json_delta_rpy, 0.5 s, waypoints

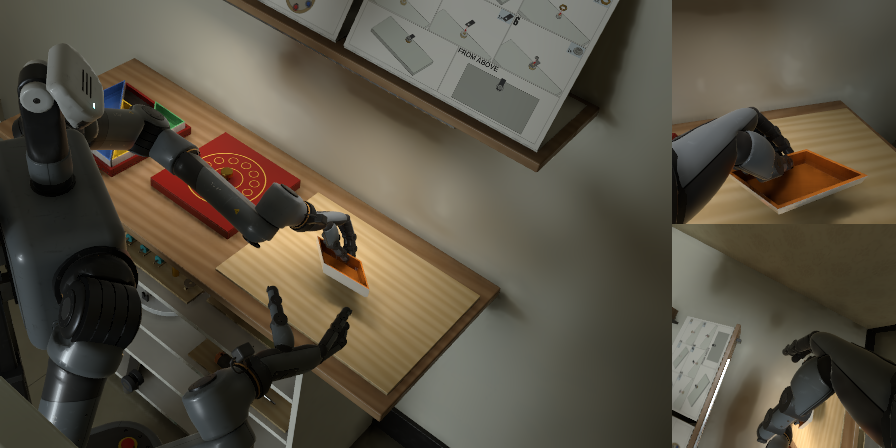R 355 -317 406, 53 84 13, 82 -48 -31, 96, tips 17 -13 122, 29 106 123, 6 107 125, -18 107 121. L 633 16 89, 28 -47 -84, -85 -52 1, 0, tips 16 -41 123, 24 -54 125, 6 -55 124, -13 -40 61. Base. Camera -78 -1035 1399, 39 61 -69, 89 -44 12

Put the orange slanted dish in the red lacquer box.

{"right": {"position": {"x": -0.1, "y": -0.1, "z": -0.1}}, "left": {"position": {"x": -9.2, "y": 8.9, "z": 7.3}, "rotation": {"roll": -0.3, "pitch": 0.0, "yaw": 26.9}, "thumb": {"thumb_x": 7.0, "thumb_y": -38.0, "thumb_z": -22.0}, "index": {"index_x": -2.0, "index_y": 20.8, "index_z": -10.2}, "middle": {"middle_x": 0.0, "middle_y": 16.8, "middle_z": -9.7}, "ring": {"ring_x": 0.0, "ring_y": -1.0, "ring_z": -3.5}}, "base": {"forward": 0.0, "left": 0.1, "turn_left": 0.0}}
